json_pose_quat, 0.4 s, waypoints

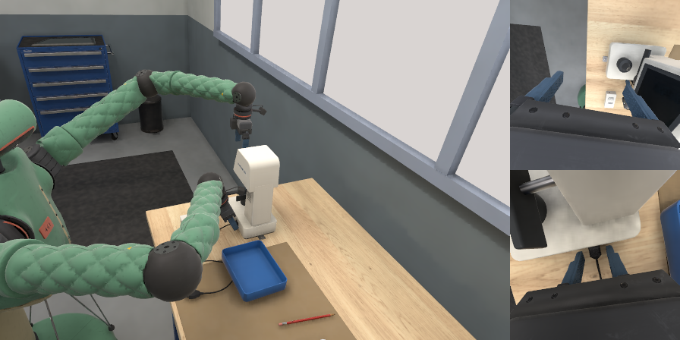R 762 -27 884, 41 6 -91, 16 -99 1, 41. L 830 167 1105, 0 0 -100, 0 -100 0, 110. Camera 525 -1011 1747, 25 81 -53, 96 -26 7
{"right": {"position": [0.762, -0.027, 0.884], "rotation": [0.014, -0.974, -0.078, -0.212], "gripper": 0.041}, "left": {"position": [0.830, 0.167, 1.105], "rotation": [0.001, -1.000, 0.000, 0.000], "gripper": 0.110}}

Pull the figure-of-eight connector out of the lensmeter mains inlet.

{"right": {"position": [0.762, -0.027, 0.883], "rotation": [0.015, -0.973, -0.077, -0.216], "gripper": 0.001}}
